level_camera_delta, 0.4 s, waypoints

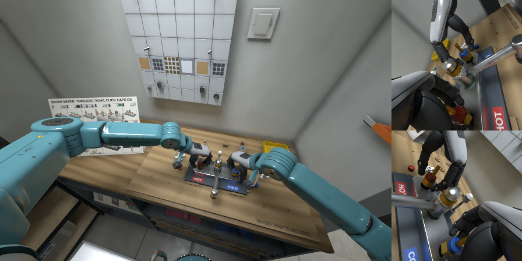R 167 497 290, 1 100 1, -39 0 92, 33, tips 15 22 124, 24 71 125, 6 71 125. L 20 498 326, -1 100 0, -95 -1 -32, 33, tips 16 -23 124, 24 -71 125, 6 -71 126. Base. Camera 577, 0 67 74, 100 0 0

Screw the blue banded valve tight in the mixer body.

R501501499499412500501t500500500i499500500m500500500 L501499501500409499501t500500500i500500500m500500500
